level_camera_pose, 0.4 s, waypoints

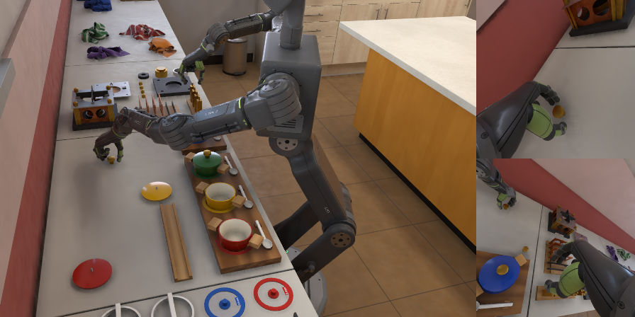R -154 708 1591, 1 100 -1, -100 1 10, 42, tips 15 18 124, 23 75 125, 6 76 125, -10 40 66, -22 39 60. L -439 909 1317, 0 100 0, 97 0 -23, 45, tips 15 -17 124, 23 -77 125, 6 -78 126, -10 -41 66, -21 -39 60. Base. Camera 936, 2 56 83, 100 -4 0
R462677648501600499400501510042t500500500i500500500m500500500r500500500l500500500 L390727579500600500597500477045t500500500i500500500m500500500r500500500l500500500 B500500500

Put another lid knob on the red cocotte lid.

Ri500501500m500501500 L390727579500600499597500477026t500489500i500512500m500513499
